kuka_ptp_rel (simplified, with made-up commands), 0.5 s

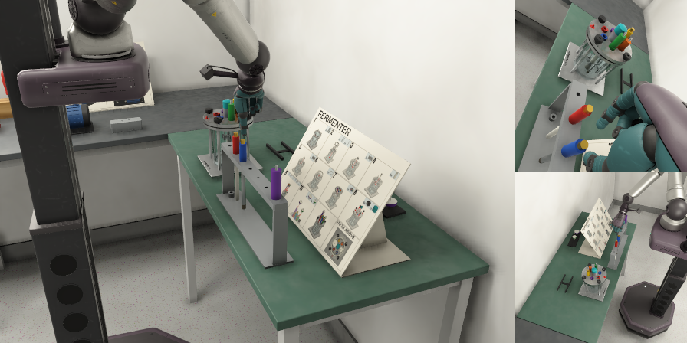R joints 68 68 53 120 -32 27 -82, 378 -11 264, 0 1 -100, 17 98 1, 18, tips 15 24 124, 15 70 126, 7 44 74, -10 40 66, -21 38 59. Torso joints 977. Base. Camera 75 -1169 711, 26 86 -43, 96 -28 0

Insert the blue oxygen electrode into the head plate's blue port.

PTP_REL {A1 -0.40, A2 0.10, A3 -0.19, A4 -0.02, A5 -0.05, A6 -0.34, A7 0.18}
GRIP(17.8)
